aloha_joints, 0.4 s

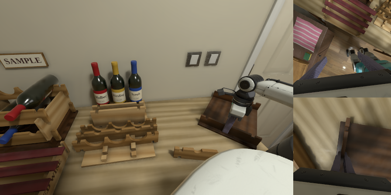R joints 100 122 -105 100 84 -85 -32, 175 -640 29, 0 0 -100, 18 -98 0, 12. L joints -10 126 44 109 135 -103 42, 320 300 359, 0 0 -100, 0 -100 0, 128. Torso joints 383. Base. Head -43 34. Camera 134 -60 510, 61 -56 -56, -68 -73 0
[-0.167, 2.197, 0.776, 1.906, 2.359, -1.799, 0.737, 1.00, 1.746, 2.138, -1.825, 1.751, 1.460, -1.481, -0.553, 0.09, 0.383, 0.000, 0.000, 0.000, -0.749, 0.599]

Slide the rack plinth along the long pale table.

[-0.167, 2.196, 0.776, 1.905, 2.358, -1.799, 0.736, 1.00, 1.746, 2.081, -1.838, 1.785, 1.463, -1.477, -0.355, 0.00, 0.383, 0.000, 0.000, 0.000, -0.748, 0.599]
